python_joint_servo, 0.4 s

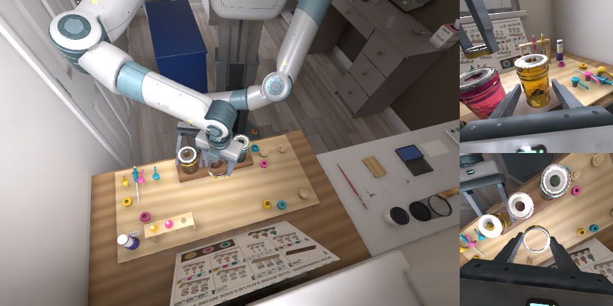R joints 78 26 -100 95 77 -76 -83, 601 -100 1010, 1 0 -100, 44 90 0, 72. L joints 42 -13 -115 71 -24 -90 -68, 534 -216 906, 94 -10 -31, -10 -99 0, 82. Torso joints 930. Base. Camera 911 -105 1656, -49 6 -87, 2 100 5
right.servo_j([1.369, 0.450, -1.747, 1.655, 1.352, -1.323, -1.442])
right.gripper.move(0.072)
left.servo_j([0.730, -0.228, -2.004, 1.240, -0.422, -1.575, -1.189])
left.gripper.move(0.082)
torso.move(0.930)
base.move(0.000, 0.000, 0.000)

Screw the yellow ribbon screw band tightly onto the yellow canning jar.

right.servo_j([1.414, 0.678, -1.832, 1.890, 1.330, -1.277, -2.264])
right.gripper.move(0.062)
left.servo_j([0.731, -0.227, -2.004, 1.242, -0.421, -1.576, -1.189])
